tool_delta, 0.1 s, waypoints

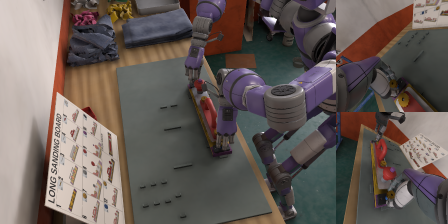R 66 851 1074, 0 100 0, -44 0 -90, 19, tips 14 29 124, 24 63 125, 6 64 126, -10 40 66. L 130 850 713, 0 100 0, 11 0 99, 22, tips 15 -26 124, 25 -61 126, 7 -63 126, -10 -41 66. Base. Camera 915, -5 70 72, 100 7 0

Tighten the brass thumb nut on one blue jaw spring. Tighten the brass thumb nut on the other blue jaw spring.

R501500501501501515484t503519494i498491498m499488495r500500497 L500501501500500515492t500491499i500502500m500505498r500500499 B499500500
